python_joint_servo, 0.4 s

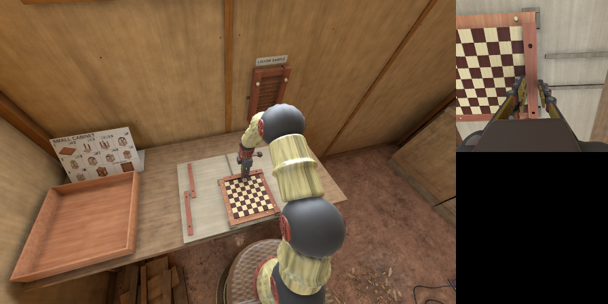R joints 2 24 40 85 0 31 -97, 595 -20 70, 0 0 -100, 100 8 0, 26. Torso joints 303. Base. Camera 55 178 969, 62 -11 -77, -18 -98 0
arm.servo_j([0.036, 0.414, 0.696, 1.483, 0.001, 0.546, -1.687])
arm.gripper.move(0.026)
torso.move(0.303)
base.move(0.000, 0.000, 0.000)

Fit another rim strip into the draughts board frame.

arm.servo_j([0.036, 0.421, 0.698, 1.479, 0.001, 0.540, -1.687])
arm.gripper.move(0.017)
